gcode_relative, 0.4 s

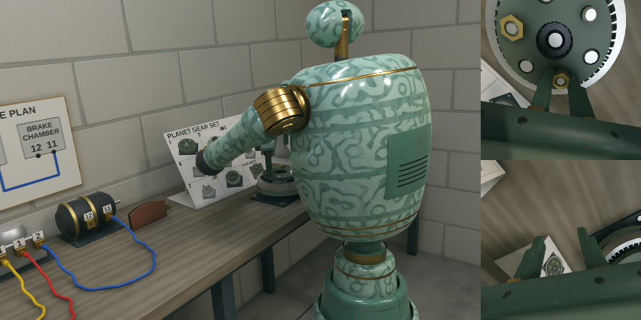R 513 -165 146, 0 -1 -100, -100 7 0, 46. L 392 42 108, 1 -1 -100, -79 61 -1, 22. Base. Camera -716 870 557, 81 -52 -28, -56 -83 -9

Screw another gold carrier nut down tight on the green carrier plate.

T2 G91 G1 X-0.2 Y0.2 Z-0.4 A0.0 B0.0 C0.0 S33.5
